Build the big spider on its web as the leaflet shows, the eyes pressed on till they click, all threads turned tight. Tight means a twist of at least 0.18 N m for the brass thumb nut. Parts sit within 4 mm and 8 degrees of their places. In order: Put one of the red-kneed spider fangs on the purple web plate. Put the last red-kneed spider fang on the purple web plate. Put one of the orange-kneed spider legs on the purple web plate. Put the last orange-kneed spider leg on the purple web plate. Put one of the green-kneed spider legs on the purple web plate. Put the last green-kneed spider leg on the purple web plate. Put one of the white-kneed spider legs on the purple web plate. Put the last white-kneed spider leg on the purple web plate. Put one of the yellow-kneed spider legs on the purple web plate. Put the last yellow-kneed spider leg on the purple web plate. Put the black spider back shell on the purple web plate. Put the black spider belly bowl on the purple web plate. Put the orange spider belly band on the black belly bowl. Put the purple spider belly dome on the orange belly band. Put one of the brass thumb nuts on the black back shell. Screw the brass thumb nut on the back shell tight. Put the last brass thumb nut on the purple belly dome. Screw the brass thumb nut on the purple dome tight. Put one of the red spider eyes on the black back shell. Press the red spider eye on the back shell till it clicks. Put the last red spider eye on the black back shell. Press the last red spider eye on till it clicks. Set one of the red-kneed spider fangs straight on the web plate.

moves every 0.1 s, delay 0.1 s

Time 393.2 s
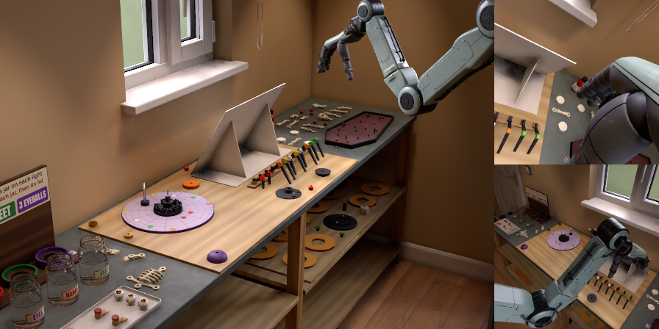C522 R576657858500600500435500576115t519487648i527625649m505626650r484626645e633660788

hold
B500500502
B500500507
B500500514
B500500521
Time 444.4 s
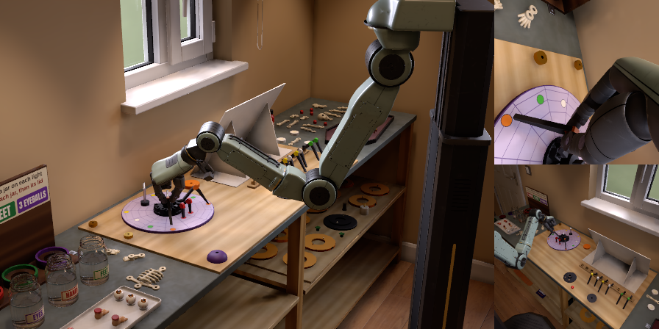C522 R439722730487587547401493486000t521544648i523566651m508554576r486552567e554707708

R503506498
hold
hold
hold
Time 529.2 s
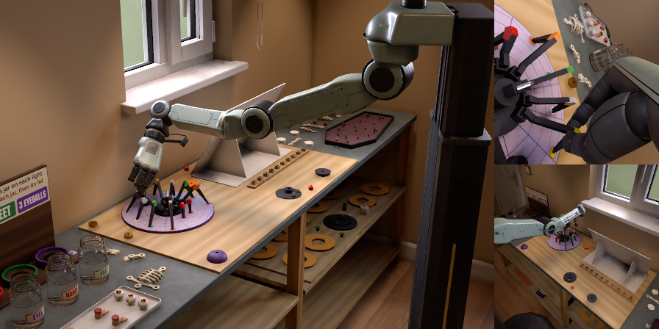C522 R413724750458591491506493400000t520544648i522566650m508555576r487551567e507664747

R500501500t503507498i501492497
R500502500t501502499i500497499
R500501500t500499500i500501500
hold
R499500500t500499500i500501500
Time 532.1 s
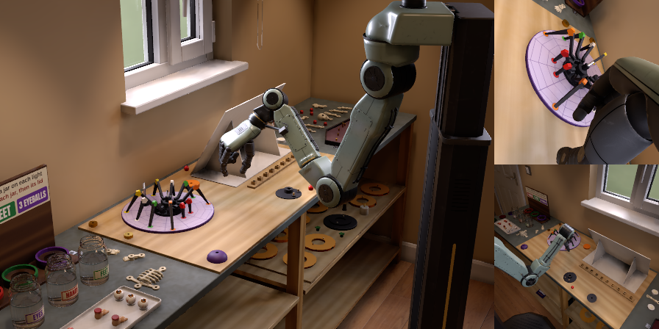C522 R496717777492599513404496473024t519526648i520586650m508552589r487548580e567716732

R557509521494529496500
R556511521493529497500
R555514521494530498500
R549516518495528498500
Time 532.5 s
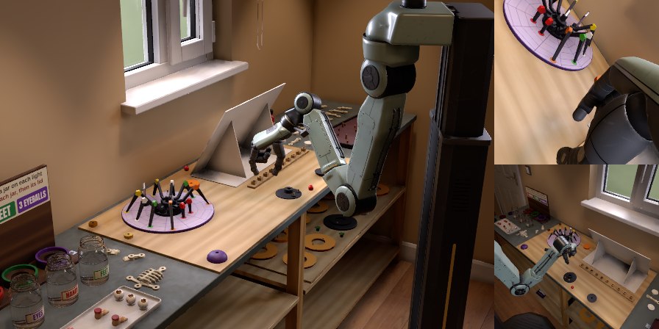C522 R518721784498600506401497512024t519526648i520586650m508552589r487548580e580720724

R540517515495524498500
R527518511496517499500
R515518507498509499500
R507513504500504499500
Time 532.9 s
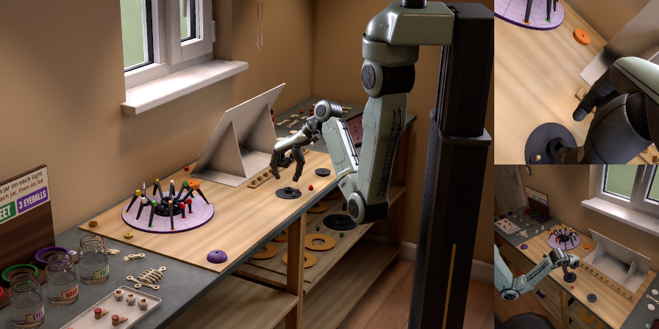C522 R532729788499600500408500539024t519526648i520586650m508552589r487548580e586721716

R502506501
hold
R500500500
hold
hold
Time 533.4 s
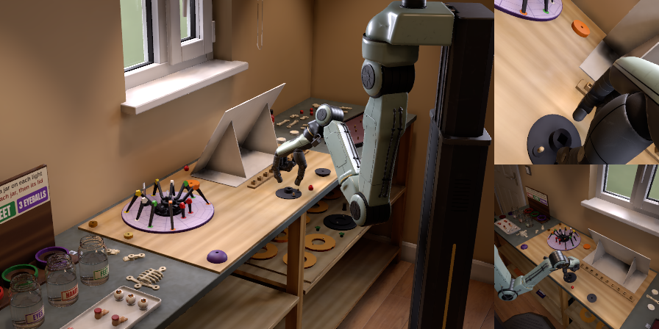C522 R532730788500600500408500539024t519526648i520586650m508552589r487548580e586721715

R500506500
R501513500
R501515500
R500512500t500502500
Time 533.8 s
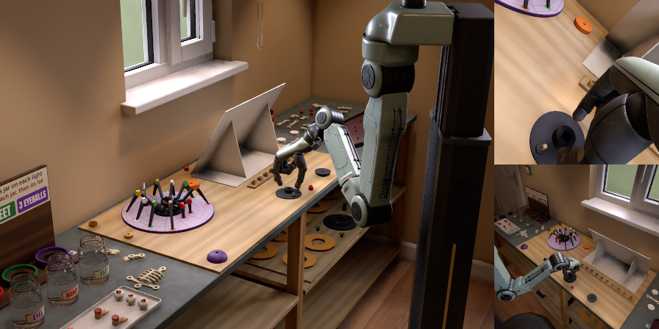C522 R532735788500600500408500539024t519526648i520586650m508552589r487548580e587722712

R500508500t500506500i500496500
R500505500t500509500i500492500
Rt500511500i501489500
Rt500501500i500499500
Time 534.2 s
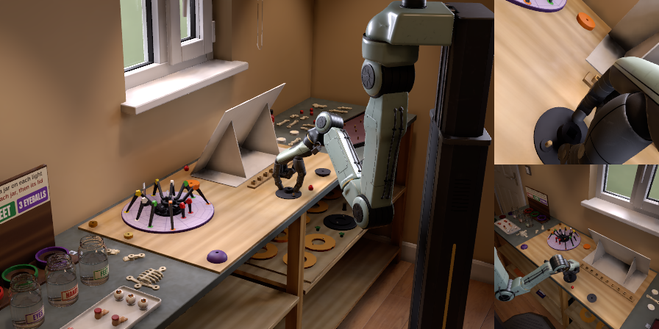C522 R532736788500600500408500539014t519533649i520579650m508552589r487548580e587722711

Rt501505499i501496499m500500499r500500499
Rt501510497i501490497m500500496r500500496
Rt502514496i502487496
Rm500500496r500500496
Rt502514497i502487497m500500496r500500497
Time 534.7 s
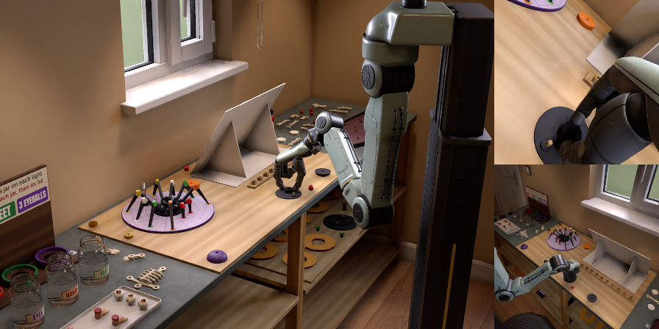C522 R532737788500600500408500539012t519534648i521578649m508553586r487548576e587722711

R500495500r500500497
R499488500m500500496r500501497
R495480499m500500496r500501497
R490474496
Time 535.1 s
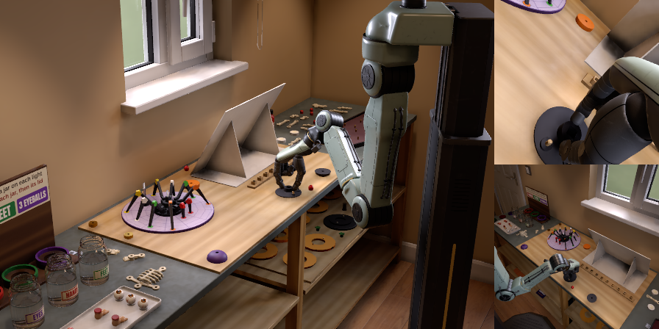C522 R531732788500600500408500539012t520535648i521578650m508553581r487549572e586721714

R477470492t501514496m500500497r500501497
R464469487499500500500m500501497
R454472483
R449477481498500500500i502486496m500501498r500501498
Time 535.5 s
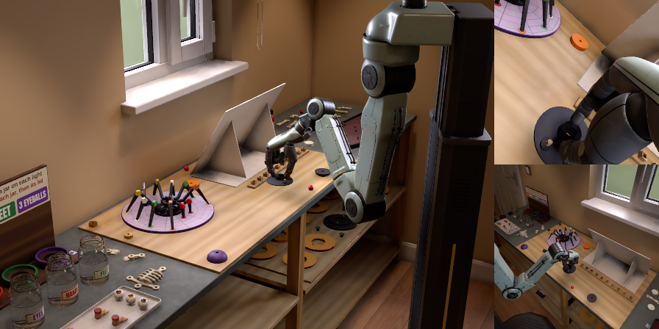C522 R520720784500600500408500539012t519535648i521578650m508553577r487550569e579720722

R445482480
R444487480499500500500
R444490479499500500500
R444492479
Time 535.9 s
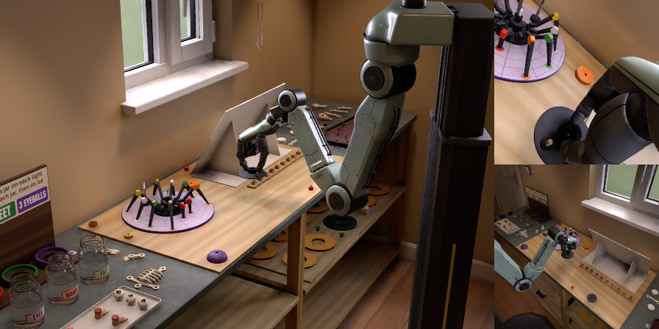C522 R495713775502600498408502539012t519535648i521578650m508554576r487551567e565716728

R444494479498499501500
R443495479
R443497479
R443500479499500501500
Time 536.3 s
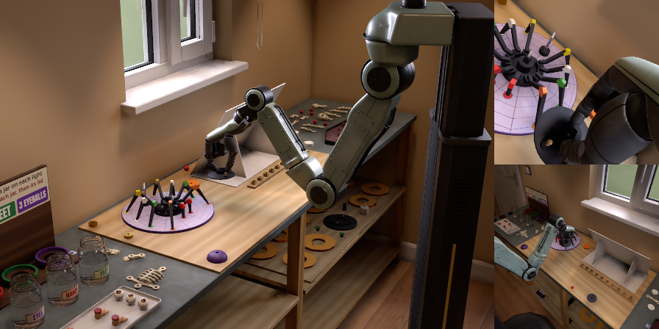C522 R470710766502600496408503539012t519535648i521578650m508554576r487551567e550711729

R444502480
R445504481499500500500
R451506483
R459508485499500501500
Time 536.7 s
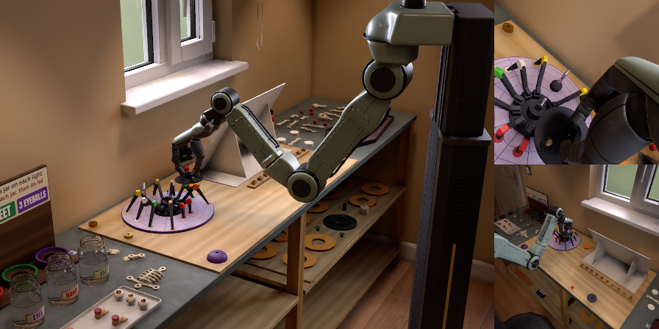C522 R446711757503600494408505539012t519535648i521578650m508554576r487551567e535704727

R472510490
R484510495
R493508499
hold
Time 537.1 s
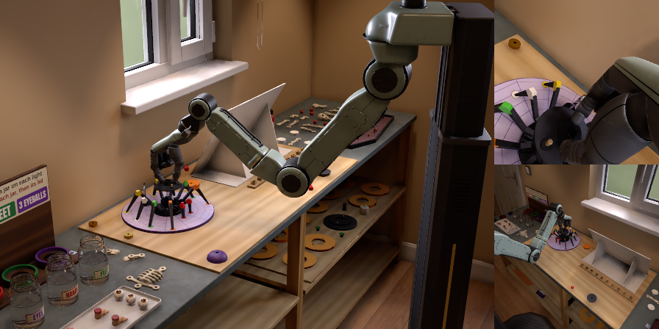C522 R435715753503600493408505538012t519535648i521578650m508554576r487551567e532702726

hold
hold
hold
R501504502497499500500
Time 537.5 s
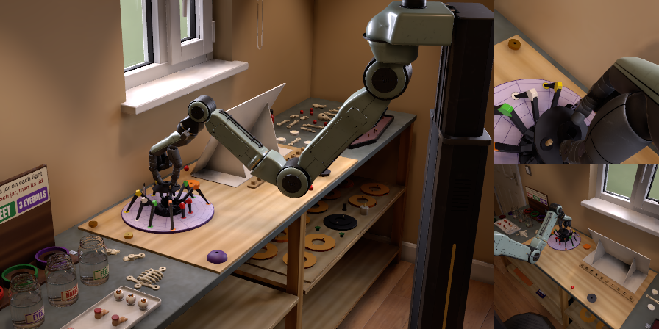C522 R435716753502600493408505539012t519535648i521578650m508554576r487551567e532702726

R502507503495499499500
R501510503
R500511502
R500510500
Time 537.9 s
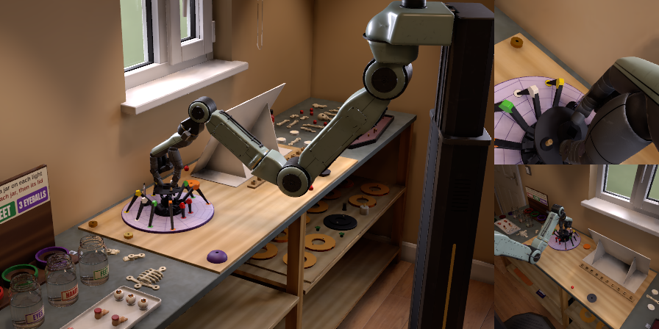C522 R435719754503599489408507537012t519535648i521578650m508554576r487551567e533703727

R500507500
R500505500
R501503500
R502502498
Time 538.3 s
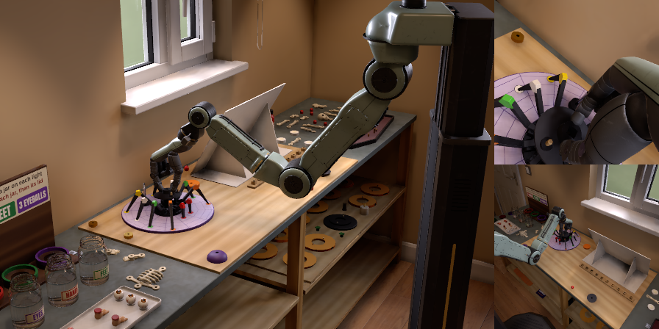C522 R435722754503599489408507537012t519535648i521578650m508554576r487551567e534703727

R502500497
R501500497
R500501497
R500501497502499500500
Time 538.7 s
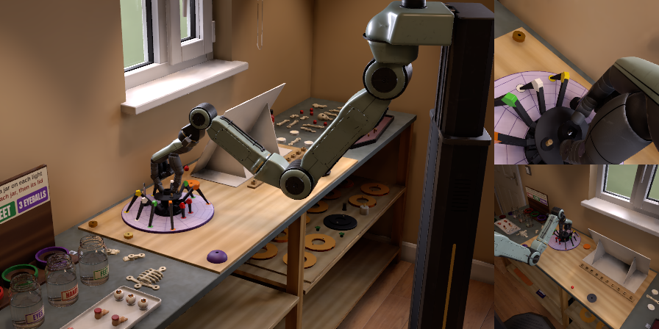C522 R435722753503599489408507538012t519535648i521578650m508554576r487551567e535704726

R501502498504499501500
R501503498507500502500
R501503497509500503500
R501502498506500502500
